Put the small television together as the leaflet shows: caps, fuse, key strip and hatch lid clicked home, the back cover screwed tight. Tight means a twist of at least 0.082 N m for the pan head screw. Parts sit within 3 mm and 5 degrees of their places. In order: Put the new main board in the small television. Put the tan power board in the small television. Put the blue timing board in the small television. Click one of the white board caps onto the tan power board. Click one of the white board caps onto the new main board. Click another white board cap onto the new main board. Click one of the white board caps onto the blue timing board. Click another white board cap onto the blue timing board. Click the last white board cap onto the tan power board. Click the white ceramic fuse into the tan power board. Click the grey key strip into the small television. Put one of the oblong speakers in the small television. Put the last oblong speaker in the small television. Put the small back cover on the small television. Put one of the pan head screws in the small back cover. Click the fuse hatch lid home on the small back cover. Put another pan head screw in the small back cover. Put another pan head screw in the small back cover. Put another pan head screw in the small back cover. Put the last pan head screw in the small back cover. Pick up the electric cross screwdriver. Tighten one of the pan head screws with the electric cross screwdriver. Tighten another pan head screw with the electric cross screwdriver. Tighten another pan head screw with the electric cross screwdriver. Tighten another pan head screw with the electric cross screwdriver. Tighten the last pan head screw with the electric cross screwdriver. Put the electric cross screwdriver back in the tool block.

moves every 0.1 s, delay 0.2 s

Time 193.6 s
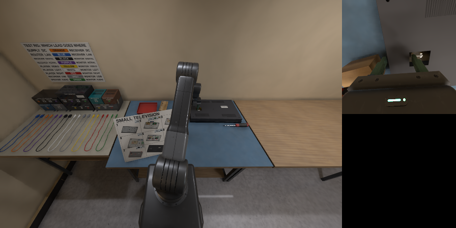C545 R550680444502600500600498497071e518561380 E500545

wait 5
R499499499
hold
hold
hold
R499493499
R499485501
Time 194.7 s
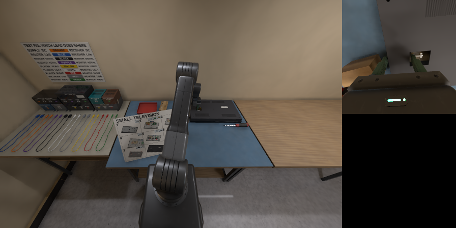C545 R549680444502600500600498497066e518561380 E500545

R499477507
R499471514500500500460
R499464515
R496460513
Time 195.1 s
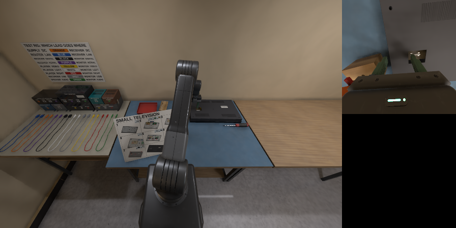C545 R549673446502600500600498497066e517559379 E500545

R483463513500499500500
R467472516
R453484520
R444495522500499501500
